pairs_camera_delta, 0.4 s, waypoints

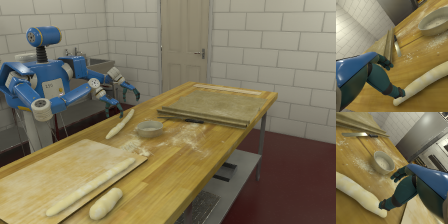R -328 22 1777, 8 95 31, 96 1 -28, 75, tips 15 2 125, 21 92 126, 4 91 125. L -265 -90 2088, 8 94 33, -99 5 10, 75, tips 15 -2 125, 21 -92 126, 4 -92 125. Base. Camera 739, -1 -94 -34

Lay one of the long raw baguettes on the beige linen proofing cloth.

R: position x=+1 y=+2 z=-1 rotation rx=+0.1 ry=+0.0 rz=+0.1 grip=+1 thumb thumb_x=+0 thumb_y=+0 thumb_z=+0 index index_x=+0 index_y=+0 index_z=+0 middle middle_x=+0 middle_y=-1 middle_z=+0 | L: position x=+2 y=+1 z=-1 rotation rx=+0.1 ry=+0.0 rz=+0.1 grip=+1 thumb thumb_x=+0 thumb_y=+0 thumb_z=+0 index index_x=+0 index_y=+0 index_z=+0 middle middle_x=+0 middle_y=+0 middle_z=+0 | base forward=-51 left=+0 turn_left=+0.0
